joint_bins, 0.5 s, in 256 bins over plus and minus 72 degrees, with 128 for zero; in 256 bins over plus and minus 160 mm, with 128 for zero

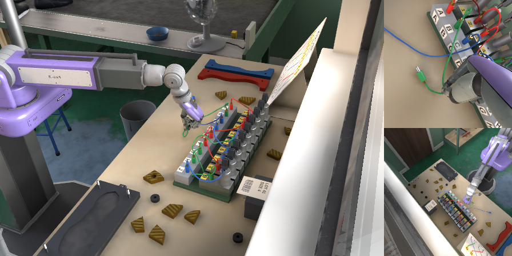R joints -15 89 126 2 -73 -9, 658 184 50, -33 -15 -93, 85 38 -37, 0, tips 15 47 122, 17 55 121, 6 37 76, -8 29 64, -17 31 57. Torso joints 590. Base. Camera 1186 -884 962, -34 72 -61, 92 40 -4

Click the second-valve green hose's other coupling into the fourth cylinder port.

130 127 119 129 136 129 0 128 128 128 128 128 128 128 128 128 128 128 128 128 128 128 128 128 128 128
